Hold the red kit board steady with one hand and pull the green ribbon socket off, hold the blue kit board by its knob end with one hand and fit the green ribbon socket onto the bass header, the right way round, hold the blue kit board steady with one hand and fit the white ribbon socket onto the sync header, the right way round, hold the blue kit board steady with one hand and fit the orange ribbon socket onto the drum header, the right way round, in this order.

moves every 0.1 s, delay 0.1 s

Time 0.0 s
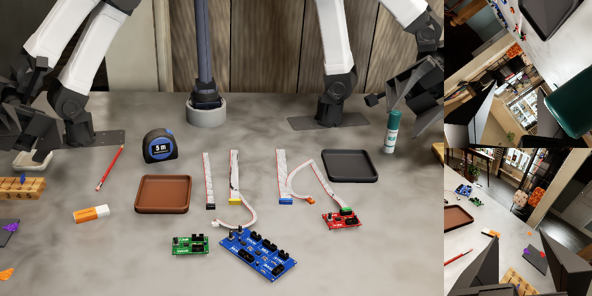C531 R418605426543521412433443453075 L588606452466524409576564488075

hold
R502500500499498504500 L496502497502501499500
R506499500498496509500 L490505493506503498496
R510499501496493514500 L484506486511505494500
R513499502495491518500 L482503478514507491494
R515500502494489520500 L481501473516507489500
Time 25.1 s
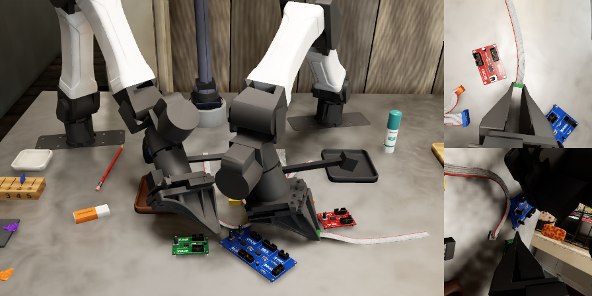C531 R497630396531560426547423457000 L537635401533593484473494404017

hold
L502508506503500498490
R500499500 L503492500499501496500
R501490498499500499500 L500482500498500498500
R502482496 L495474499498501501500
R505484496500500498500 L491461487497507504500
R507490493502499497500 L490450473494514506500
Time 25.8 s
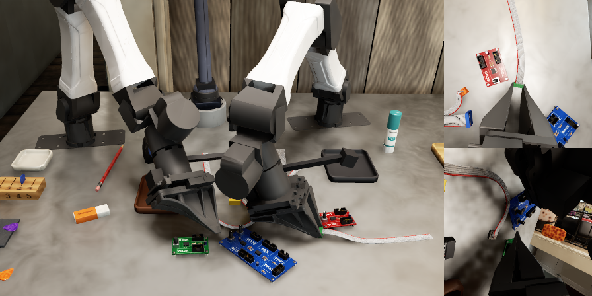C531 R497629396531561427547423456000 L538632401537592485472495404017

R510494491501499496500 L487451464494520506500
R511495488500499495500 L485461462496522505500
R508500490 L479475464498522503500
L472490466499522501500
L468514473503521498500
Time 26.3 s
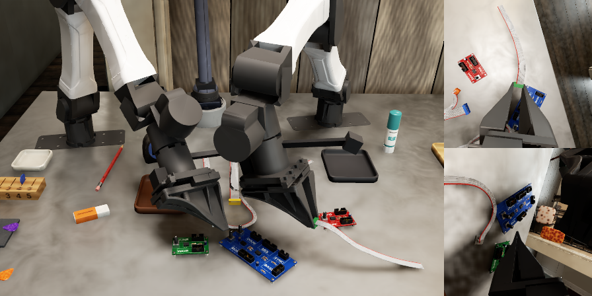C531 R501627393534560428545422457000 L531616388525592471449487415017

L467534482507519495500
L469539490508515495500
L474533495506510496500
L484519497504506498500
hold
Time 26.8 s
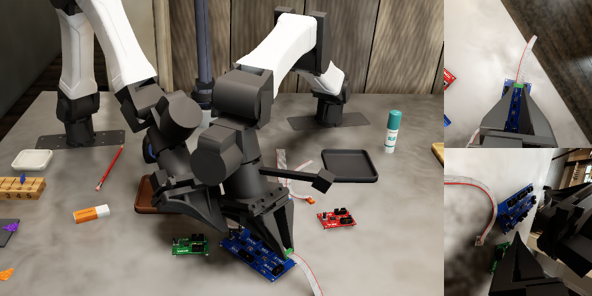C531 R501627393534560428545422456000 L520625380521593470429493429017

hold
L496505502
hold
hold
hold
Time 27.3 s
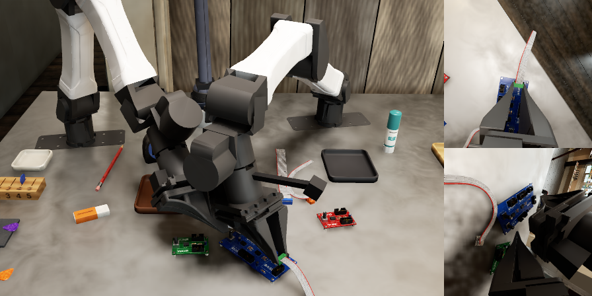C531 R501627393534560428545422456000 L518626379521593470428494431017

hold
hold
R502501497
R500510501501500500500
R497518503501501502500
R496522504501500502500
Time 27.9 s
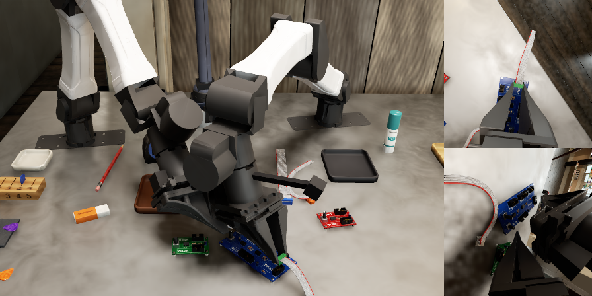C531 R501628393534561428545422456000 L518626379521593470428494431017

R496522503500500503500
R498519503
R497516502501500502500
R494519506504500504500
R490524511507499507500
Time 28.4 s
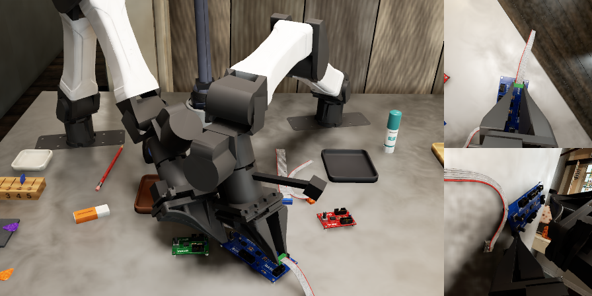C531 R500633393533560427546422457000 L518626379521593470428494431017

R484532516510499510500
R480541523512498513500
R474549528515498516500
R469557532518498519500
R469558534
R469558534518498519500
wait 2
L497507501501500500500
L497509501501499500500
L497509500501498500500
L496508499
L496507499
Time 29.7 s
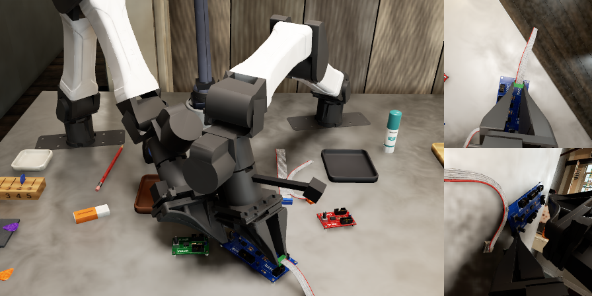C531 R500634393533561428546423456000 L518627379522593471429494430017

L497506500
hold
L497504501500499501500
hold
L497505501
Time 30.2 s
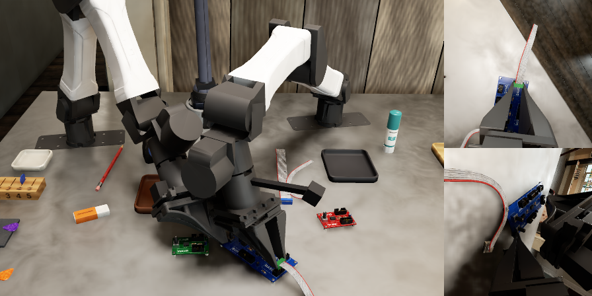C531 R500634393533561428546423456000 L518628379522593471430494429017

L497505501501500500500
L497506501501501500500
L497506500
L497507500501502499500
L496509501502502499500
L497514506504501499500
L498520510507500499500
L499527514509500500500
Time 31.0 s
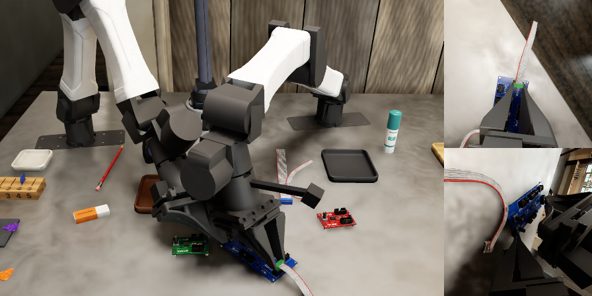C531 R500634393533561428546423456000 L517629379522593471429495430017

L499537520513500500500
L499551530519500500500
L500564538524500500500
L500566540525500501500
L500565539
L500562537523500500500
L500559535522500500500
L501558534
hold
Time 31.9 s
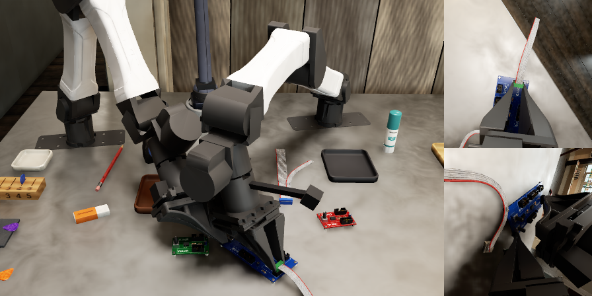C531 R500634393533561428546423456000 L517631379521594473429496429017

hold
L504539522514499499500
L509523511507498498500
L510518507505496497500
L512518506505494497500
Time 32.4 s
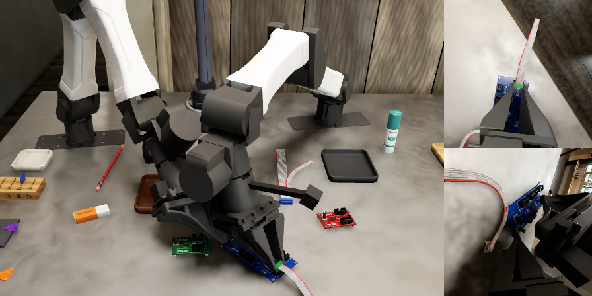C531 R500634393533561428546423456000 L518630379523593472430496429017

L513518506506498497500
L514519507506503497500
L514521509507504497500
L513524510508502497500
L510530513510496498500
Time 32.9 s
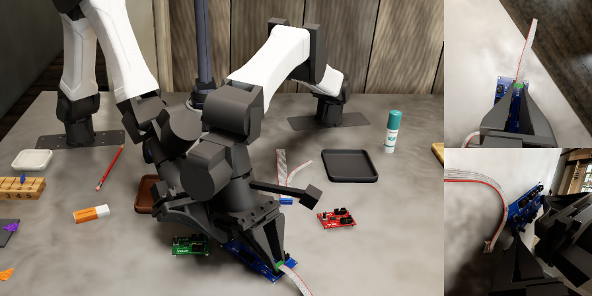C531 R500634393533561428546423456000 L518630379522593471428495431017

L507537516513492499500
L503545521516492500500
L500554529520496500500
L500566539525500500500
L499572546528503502500
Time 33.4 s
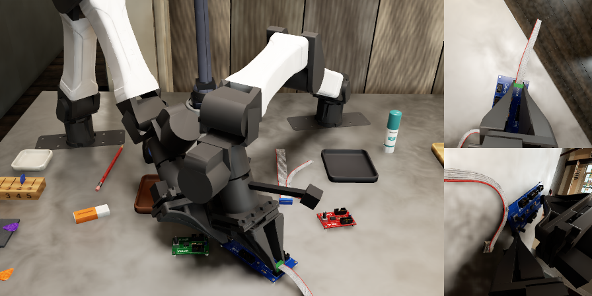C531 R500634393533561428546423456000 L517631379522594474432496427017

L500574547
L500572546
L502566541525501501500
L501559535523501500500
L500558535522501500500
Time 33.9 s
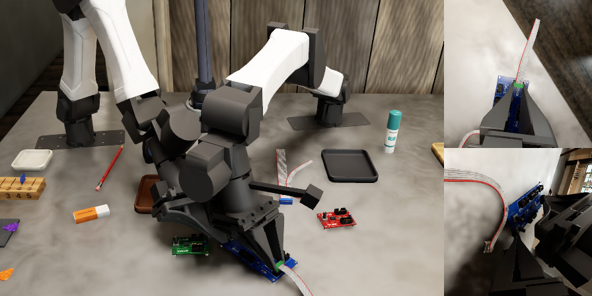C531 R500634393533561428546423456000 L517631379522594473430495429017

hold
L501558534522501501500
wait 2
L504539521515501499500
L509522510508500498500
L511518506506497497500
L514518504505495496500
L516518504506499496500
L517517505505505495500
L518520507506506495500
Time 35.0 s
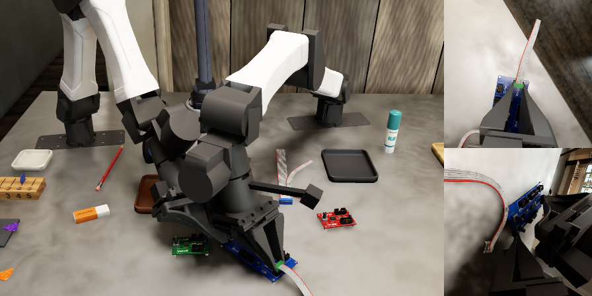C531 R500634393533561428546423456000 L518630378523593472431495428017

L516523508507503497500
L512528510510496498500
L509537515513490498500
L505544521516490499500
L503555530520495500500
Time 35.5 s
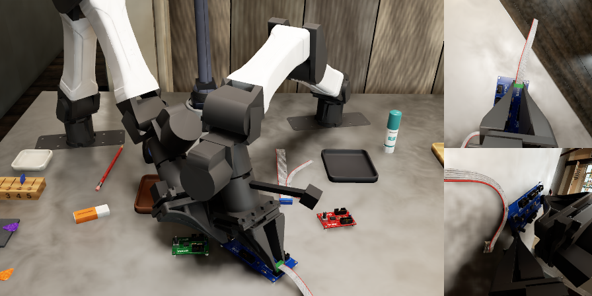C531 R500634393533561428546423456000 L518630378522593471430495429017

L504567541525501500500
L502572546528504502500
L503573548529504502500
L503572547
L502565542526501501500
